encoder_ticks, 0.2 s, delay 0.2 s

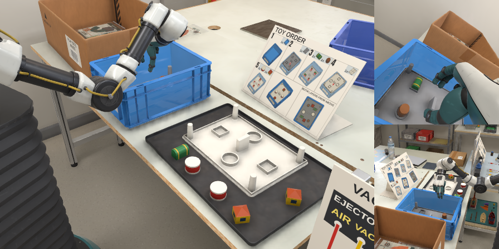R joints 45 21 84 69 -110 -44, 539 -224 205, -8 20 -98, 35 92 16, 52, tips 15 13 124, 24 80 125, 6 80 125, -10 40 66, -21 40 59. Torso joints 452. Base. Camera -324 -992 746, 67 46 -58, 56 -83 -1
2561,2283,3002,2831,793,1553,52,15,13,124,24,80,125,6,80,125,-10,40,66,-21,40,59,452,0,0,2048

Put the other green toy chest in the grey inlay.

2495,2476,3051,3028,823,1509,41,15,17,124,24,76,125,6,76,125,-10,40,67,-21,40,60,452,0,0,2048
